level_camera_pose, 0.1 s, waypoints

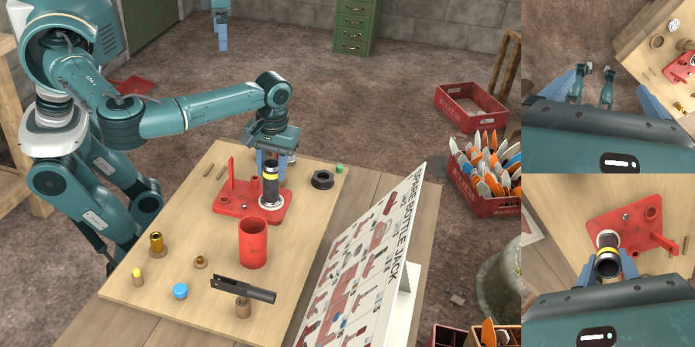R 25 710 925, 0 100 -1, -92 0 40, 38. L -104 542 1285, 0 100 0, 17 0 -99, 110. Base. Camera 828, 0 61 79, 100 0 0
R506678481500600499408500540038 L474635571500600500517500401110 B500500500

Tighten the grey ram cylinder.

R506677481501600500456501590023
